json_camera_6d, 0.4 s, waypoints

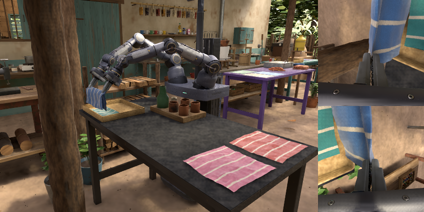R -463 -133 1580, -50 85 -17, -61 -48 -63, 2. L -336 -90 1424, -50 85 -18, 61 49 63, 2. Base. Camera 480, -1 -96 -27
{"right": {"position": [-0.463, -0.133, 1.580], "rotation": [0.618, 0.212, -0.758, -0.607, -0.485, -0.630], "gripper": 0.002}, "left": {"position": [-0.336, -0.090, 1.424], "rotation": [-0.620, -0.207, 0.756, 0.606, 0.486, 0.630], "gripper": 0.002}, "base": [0.000, 0.000, 0.000]}

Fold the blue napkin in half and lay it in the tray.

{"right": {"position": [-0.463, -0.133, 1.579], "rotation": [0.618, 0.211, -0.758, -0.607, -0.485, -0.630], "gripper": 0.000}, "left": {"position": [-0.336, -0.090, 1.423], "rotation": [-0.621, -0.207, 0.756, 0.605, 0.486, 0.630], "gripper": 0.000}, "base": [0.000, 0.000, 0.000]}
